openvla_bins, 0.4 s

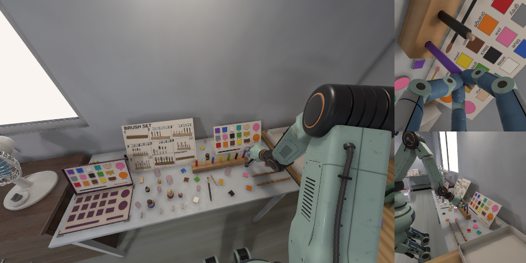R 304 110 795, -15 -4 99, -13 -99 -6, 2, tips 0 -4 145, 11 3 146, -10 3 146. Base. Camera 730, 0 -75 -67

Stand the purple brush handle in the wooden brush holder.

128 138 138 128 128 128 0 128 128 128 128 128 128 128 128 128 128 128 128
